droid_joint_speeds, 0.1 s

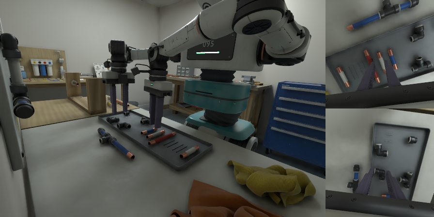R joints 79 61 -81 119 -94 91 -31, 396 -254 83, 1 2 -100, -100 3 -1, 40. L joints 99 -1 -105 99 96 -74 86, 345 -72 65, 2 0 -100, -20 -98 0, 29. Torso joints 334. Base. Camera 715 339 282, -68 -68 -27, -72 69 5

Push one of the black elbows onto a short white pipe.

[0.05, 0.17, -0.02, 0.16, 0.06, -0.01, -0.01, 0.69, 0.02, -0.05, 0.04, 0.06, 0.10, 0.00, 0.74, 0.77, -0.012, 0.000, 0.000, 0.00]
